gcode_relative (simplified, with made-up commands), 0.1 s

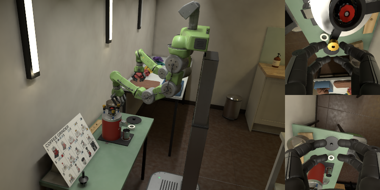R 471 -406 1050, 0 0 -100, -98 -21 0, 20, tips 19 -18 131, 18 18 130, -18 18 130, -18 -18 130. L 508 -8 993, -6 -27 -96, 98 -20 0, 27, tips 18 22 147, 18 -21 147, -18 -11 144, -18 11 143. Base. Camera -53 1595 1811, 21 -89 -40, -96 -26 7

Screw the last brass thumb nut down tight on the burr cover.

T1 G91 G1 X0.0 Y0.0 Z0.0 A0.0 B0.0 C0.0 S20.1
T2 G91 G1 X2.7 Y0.5 Z0.2 A0.1 B-0.1 C10.8 S26.0
T2 M100 (middle) 0.0 -1.3 0.4
T2 M100 (ring) 0.0 1.7 0.4
